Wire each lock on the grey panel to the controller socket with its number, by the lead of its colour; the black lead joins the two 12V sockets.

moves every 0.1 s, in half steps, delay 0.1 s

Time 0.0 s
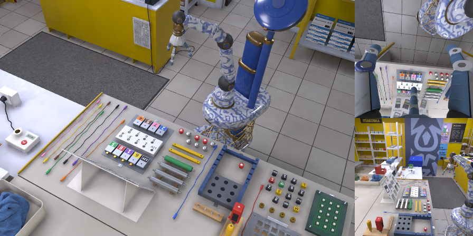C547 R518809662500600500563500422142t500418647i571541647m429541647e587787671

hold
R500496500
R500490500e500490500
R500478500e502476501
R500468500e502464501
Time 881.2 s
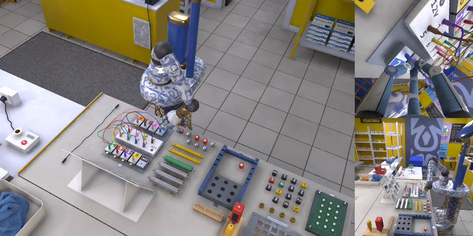C547 R498870575439579507423438515002t500491647i508504647m492504647e496759607

R490496503496500471500t500497500i503502499m497503499
R493500502496500466500i502501500
R493502502496500466500
R493504502498500467500i500500501m500500501
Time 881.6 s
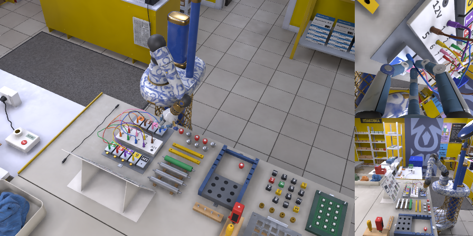C547 R497870576457590505411457516008t500489647i511506646m489506646e487753614

R493506502498500467500i499500500
R494506500496500466500i499500500m501499500
R494508500496498466500e441494524
R493508502498498467500
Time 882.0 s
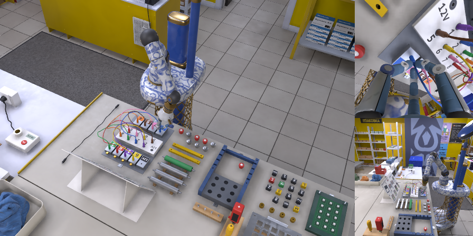C547 R497871576479598502404479516008t500488647i510506647m490506647e477750620

R493510502498500467500
R496506500
R497502501499500491500
R500500500501500498500
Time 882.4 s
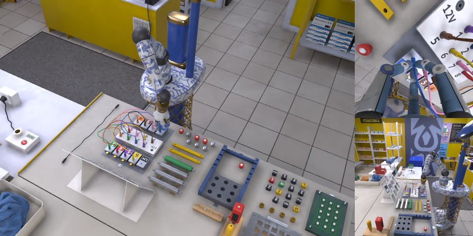C547 R496873576494600501401494516007t500488647i510506647m490506646e469751622

R500500500
hold
Rt500503500i497498500m502499500
R502500501t500505500i499499500m504498500
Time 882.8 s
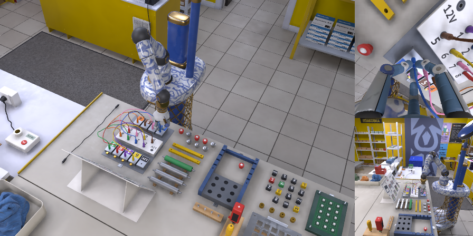C547 R496873576494600501401494516007t500488647i510506647m490506646e469751622

R504500500t500501500m504498500
R503504499t500504497i494496496m505497497
R500508500t500511494i484491490m513492491
R500510500t500516491i478487485m519489486
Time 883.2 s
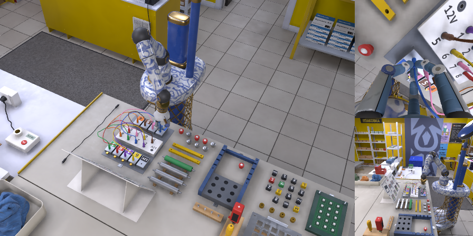C547 R496873576494600501401494516003t500491646i509505646m492504646e469751622

R499512502t500518489i477487483m521488484
R499514502
R499514502t500517490
R499516502
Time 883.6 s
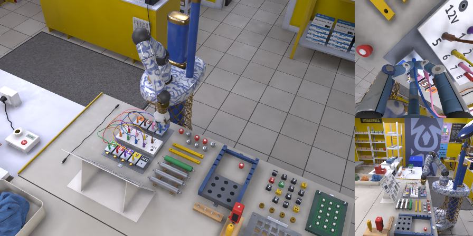C547 R496874576494600501401494516001t500492646i508505646m492504645e470751621

R499518502
R499520502t500513493i481489488m517491489
Rt500509495i486491492m512493493
Rt500504498i492494496m506496497
Ri493495497m505497498
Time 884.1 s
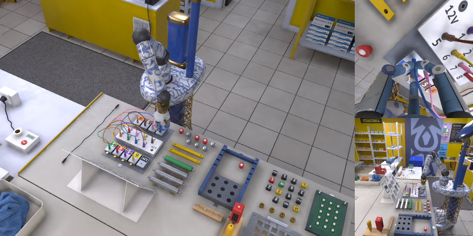C547 R496874576494600501401494516003t500492645i509506646m492505645e470751621

R499518502
R499510502t500502499i495496498m503498499
R499502502t500497500i500499499m499501500
R499500502t500494501i504501500m496503501
R502494501t500494501i504502500m495503501
R506478500t500495501i504502501
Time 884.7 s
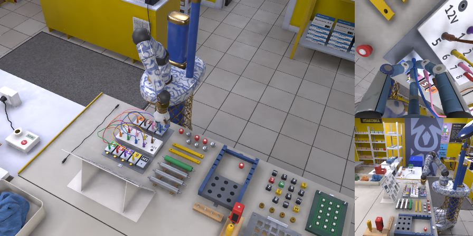C547 R496874576494600501401494516009t500487646i511506646m490506646e470751622

R511460498t500498500
R527442496i501500500
R542430493t500501500e514478525
R545416490506494500500i499500500
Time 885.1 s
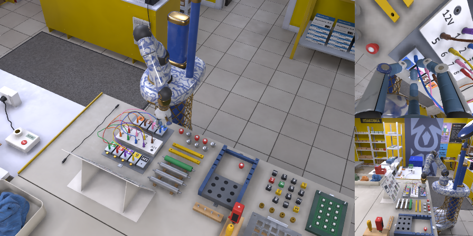C547 R499866575494600501401494516015t500484646i514508647m487508647e471748625

R537408489513490501500m501500500
R519404497518484498500
R498402510523482496500e490492520
R475408527527478491500e476492527
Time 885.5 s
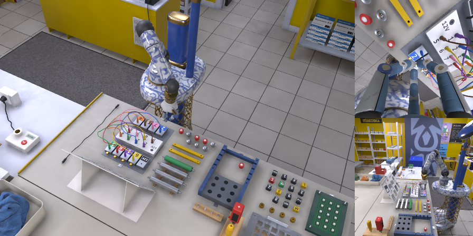C547 R507845574494599509400494507014t500485647i513508647m487508647e473744631

R453420538527474487500e473490537
R431440550524472483500e468486548
R414458561521470480500e464488555
R399478566520468478500e459492555
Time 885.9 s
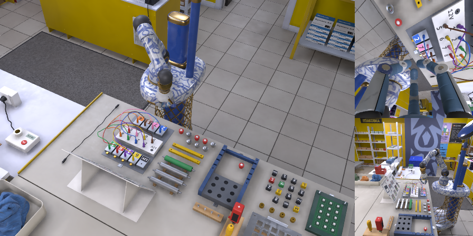C547 R496830583501597525401504488014t500485647i513508647m487508647e467741641

R389494568518466475500e454500551
R384502566515464474500e448506546
R381508567513464473500e442514544
R378518566509464471500e431524540
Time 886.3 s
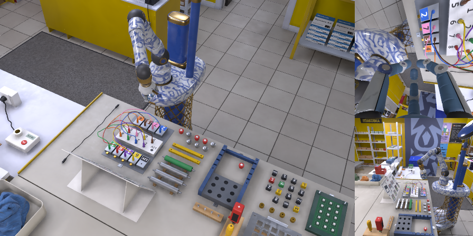C547 R474828597510593536409523466014t500485647i513508647m487508647e458741652

R378532560507466471500e420536533
R382546555505468470500e413550526
R386560550505468472500e413560520
R393572544504468474500e413570513
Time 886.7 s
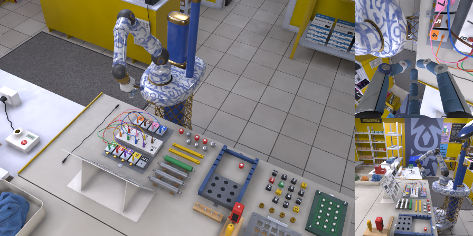C547 R453834608520589542424541449014t500485647i513508647m487508647e445747657

R401580539503470475500e418576507
R412586532502474477500e424580502
R426590525502478479500
R441594520502482484500
